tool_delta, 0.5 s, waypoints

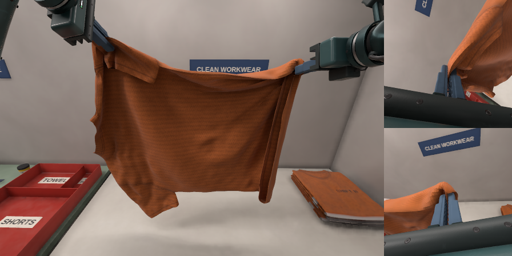R 274 21 444, -19 31 93, 98 0 20, 4. L -208 -36 469, 19 53 82, 5 83 -55, 4. Base. Head 3 22. Camera 1468, 0 37 93, 100 0 0

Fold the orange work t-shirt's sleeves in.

R500500500499500500498 L500500500500500500499 B500500500
